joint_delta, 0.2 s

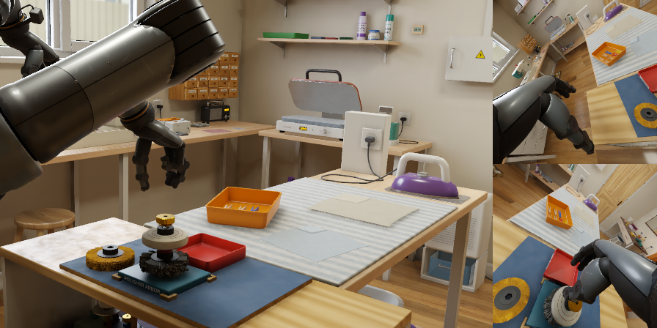R joints 118 68 -113 113 77 -69 98, 626 -189 1035, -1 0 -100, 88 -48 -1, 47, tips 17 15 124, 26 79 125, 6 79 125, -13 40 67. L joints 90 51 -50 99 69 -98 62, 616 74 1193, 0 0 -100, -100 0 0, 96, tips 17 13 122, 29 -106 123, 6 -107 125, -18 -107 121. Torso joints 590. Camera -351 -669 1291, 94 29 -19, 30 -95 4

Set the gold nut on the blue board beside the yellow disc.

R517493487509520449580501t500500500i500500500m500500500r500500500
